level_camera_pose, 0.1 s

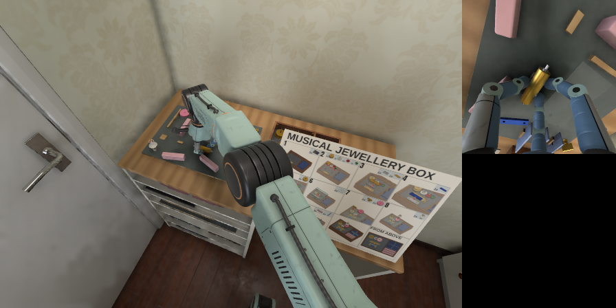R -107 672 511, -2 100 5, 35 -4 93, 26, tips 0 -27 147, 16 9 147, -15 9 147. Base. Camera 699, 0 82 58, 100 0 0
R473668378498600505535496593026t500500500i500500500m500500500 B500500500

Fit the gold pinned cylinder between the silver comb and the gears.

R473668378498600505535496593010t500506498i496498498m504497497
